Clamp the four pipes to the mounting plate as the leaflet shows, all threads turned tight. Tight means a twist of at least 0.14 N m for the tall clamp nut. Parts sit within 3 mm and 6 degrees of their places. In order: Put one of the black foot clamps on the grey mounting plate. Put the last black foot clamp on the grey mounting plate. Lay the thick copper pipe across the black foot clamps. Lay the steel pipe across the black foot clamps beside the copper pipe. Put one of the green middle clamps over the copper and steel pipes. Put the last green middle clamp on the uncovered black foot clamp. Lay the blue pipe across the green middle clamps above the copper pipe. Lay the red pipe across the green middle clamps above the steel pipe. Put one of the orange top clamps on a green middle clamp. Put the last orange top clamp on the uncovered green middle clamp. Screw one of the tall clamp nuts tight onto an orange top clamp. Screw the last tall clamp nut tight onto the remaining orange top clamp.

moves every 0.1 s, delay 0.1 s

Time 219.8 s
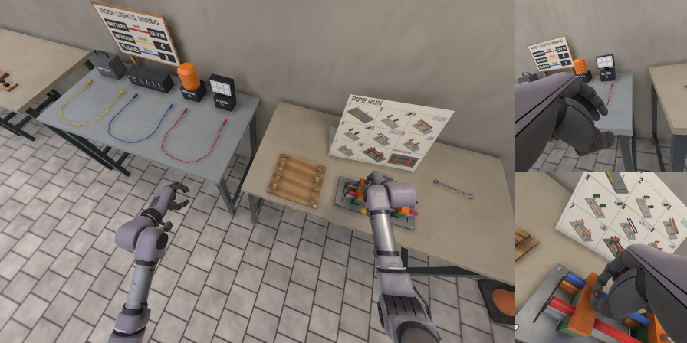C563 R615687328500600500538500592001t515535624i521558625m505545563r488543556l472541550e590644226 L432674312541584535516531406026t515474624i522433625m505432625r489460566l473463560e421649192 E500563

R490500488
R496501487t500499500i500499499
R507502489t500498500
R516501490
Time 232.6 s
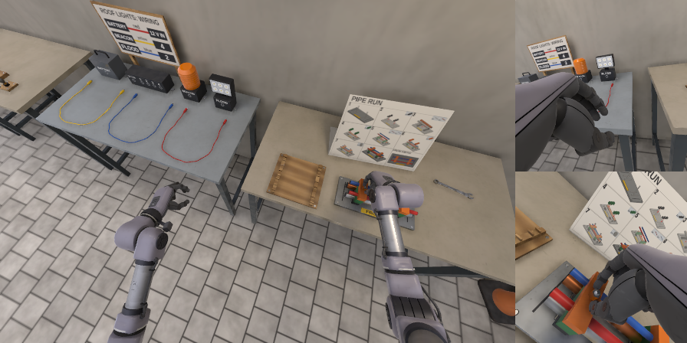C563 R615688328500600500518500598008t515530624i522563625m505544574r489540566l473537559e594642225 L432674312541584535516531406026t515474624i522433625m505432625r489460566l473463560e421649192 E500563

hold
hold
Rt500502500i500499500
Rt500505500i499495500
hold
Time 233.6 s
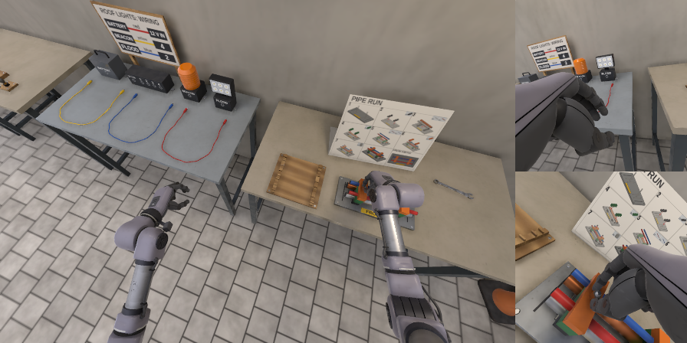C563 R615688328500600500518500598000t515536624i521558625m505544573r489540565l473537558e594642225 L432674312541584535516531406026t515474624i522433625m505432625r489460566l473463560e421649192 E500563

Rm500500497r500500497
Rm500500497r500500497l500500498
Rt511532483m500500497l500500498
Rm500500497r500500497l500500498
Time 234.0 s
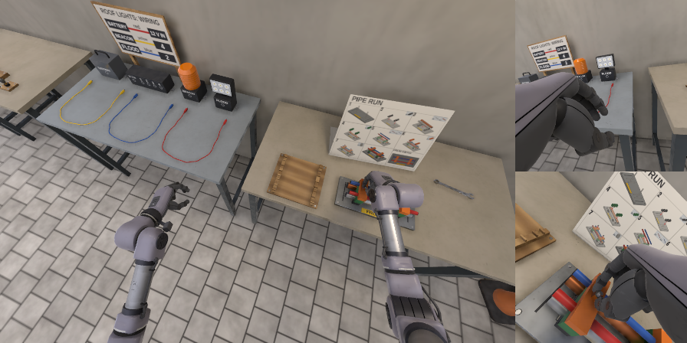C563 R614688328500600500518500598000t508538623i521555624m505544570r489540562l473537556e594642225 L432674312541584535516531406026t515474624i522433625m505432625r489460566l473463560e421649192 E500563

hold
R503499500500501500500t514532484m500500497r500501497l500501498
R503499500500507500500
R503499500500514499500t514532483m500500497r500501498l500501498
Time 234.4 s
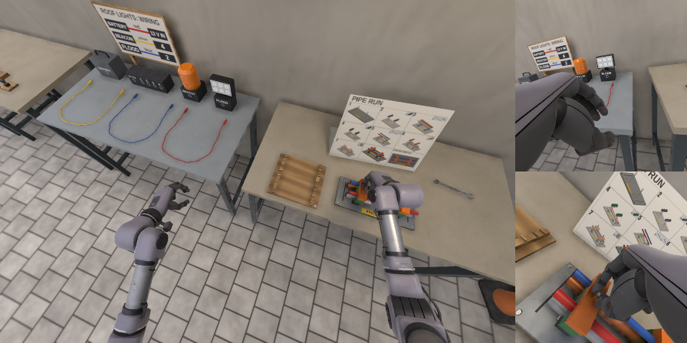C563 R614688328499600500518500598000t508539622i521555624m505544566r488541558l473538553e594642225 L432674312541584535516531406026t515474624i522433625m505432625r489460566l473463560e421649192 E500563

R502499499500519499500
R502499499500520499500
R503499499500520500500t515532483m500501499r500501499l500501499
R502499499499520500500
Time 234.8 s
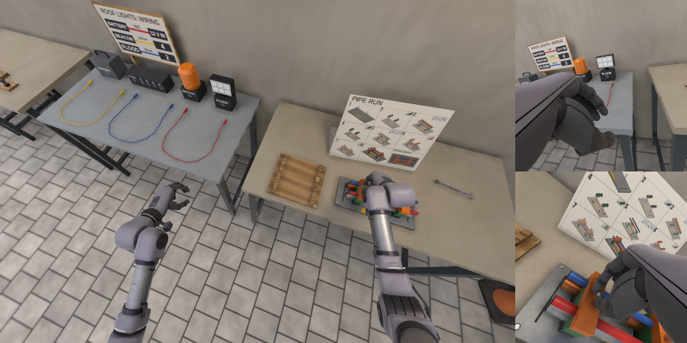C563 R614688328500600501544500590000t509538623i521555624m505544563r488542556l473539551e587645226 L432674312541584535516531406026t515474624i522433625m505432625r489460566l473463560e421649192 E500563

R502499499499520499500
R502499499500520499500
R502499498500520499500
R502499498499520500500
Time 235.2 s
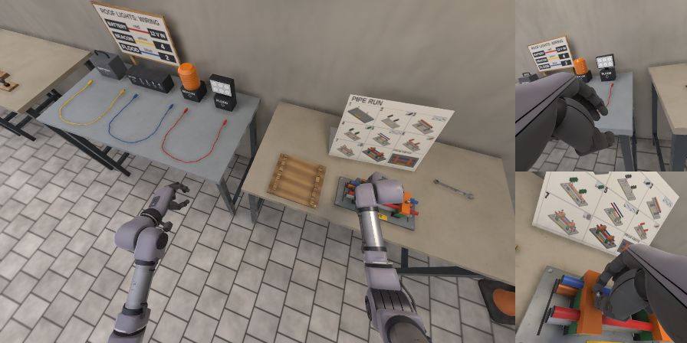C563 R614688328500600501564500577000t510538623i521556624m505545563r488543556l472539551e583646229 L432674312541584535516531406026t515474624i522433625m505432625r489460566l473463560e421649192 E500563

R501499498499520500500t515533482i498468480l500501500
R501499498500519500500
R501499498500512499500
R502499498499505499500
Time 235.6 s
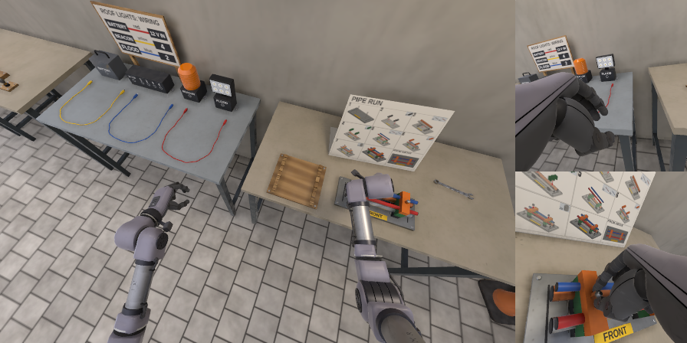C563 R614688328499600501584500555000t510538623i521556624m505545563r488543556l472540551e577646234 L432674312541584535516531406026t515474624i522433625m505432625r489460566l473463560e421649191 E500563

hold
hold
R501499498500506500500t516534482
R501499498500513500500
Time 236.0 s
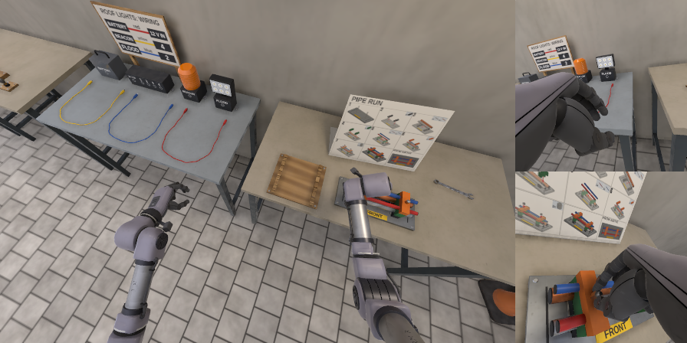C563 R614688328500600500585500553000t510538623i521556624m505545563r488543556l472540551e577646234 L432674312541584535516531406026t515474624i522433625m505432625r489460566l473463560e421649191 E500563

R501499498499517500500
R501499498499517500500
R501499498499516500500
R501499498500516500500
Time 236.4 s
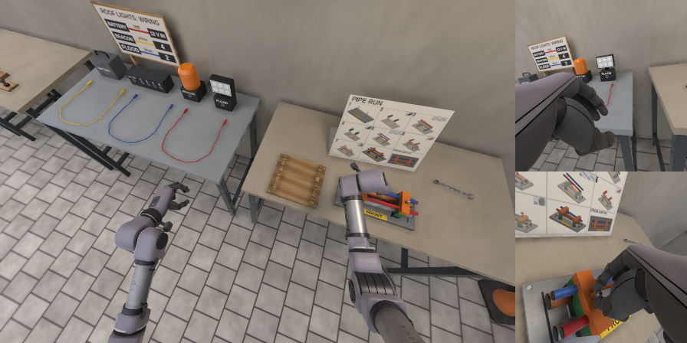C563 R614688328500600501595500533000t511538623i521556624m505545563r488543556l472540551e573644240 L432674312541584535516531406026t515474624i522433625m505432625r489460566l473463560e421649191 E500563

R501499498499516500500t517534481
R501499498499516500500
R501499498499511500500
hold
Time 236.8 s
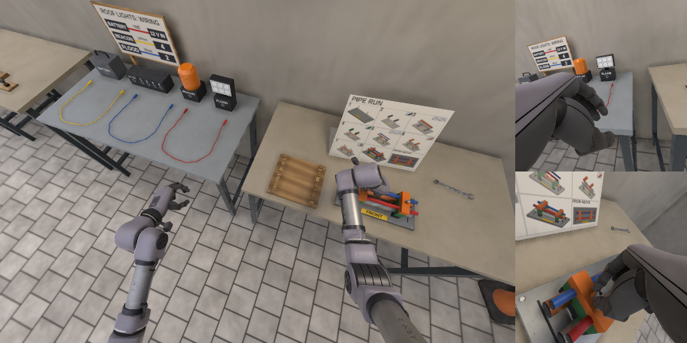C563 R614688328500600500599500512000t511538623i521556624m505545563r488543556l472540551e571642245 L432674312541584535516531406026t515474624i522433625m505432625r489460566l473463560e421649191 E500563

hold
R500500499500500500500
hold
hold
